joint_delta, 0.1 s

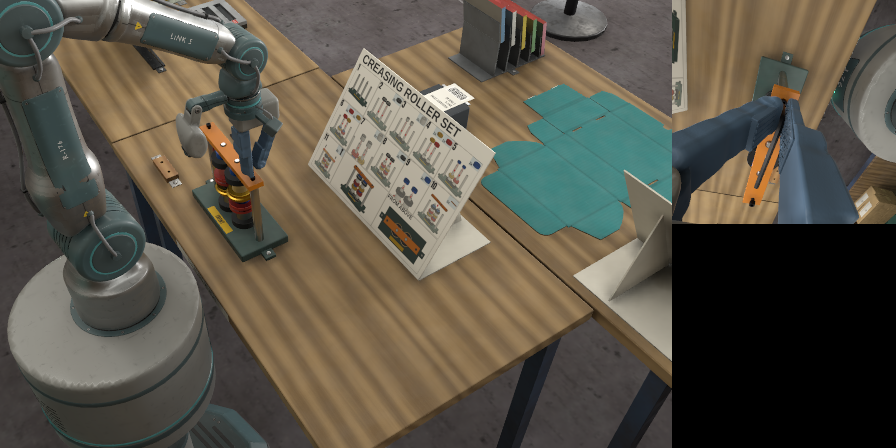R joints 4 -8 133 0 55 -82, 340 -25 215, -1 0 -100, -98 21 1, 4. Torso joints 158. Base. Camera -264 -873 1111, 49 50 -71, 71 -70 0

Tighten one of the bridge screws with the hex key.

R500499502497498226496 B500500500
